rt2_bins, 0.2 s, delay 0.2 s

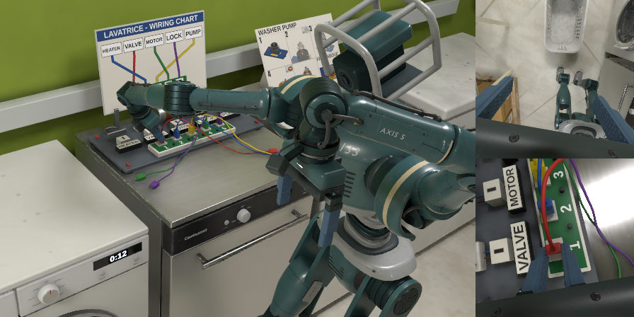R 249 -679 68, -50 -9 -86, -17 98 0, 19. L 418 294 476, 0 0 -100, 0 -100 0, 110. Base. Camera 949 920 1081, -45 -72 -53, -87 49 8

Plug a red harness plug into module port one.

0 128 128 128 128 128 128 186 128 128 128 128 128 128 0 128 128 128
